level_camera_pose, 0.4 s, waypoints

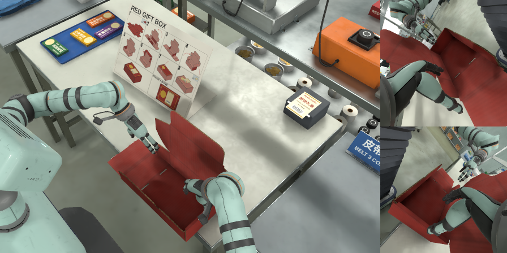R 9 958 491, 3 100 1, -67 2 75, 70, tips 13 -2 104, 17 81 106, 4 80 106. L -164 963 701, 10 99 9, -77 2 64, 81, tips 13 11 103, 18 -89 104, 3 -89 105. Base. Camera 1870, -1 78 62, 100 1 0
R502739373503600501433502575070t500500500i500500500m500500500 L459741425510599509423502564081t500500500i500500500m500500500 B500500500

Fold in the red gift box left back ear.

R494740378502600503435498576069t500501500 L446742446513598513420502560081i500501500
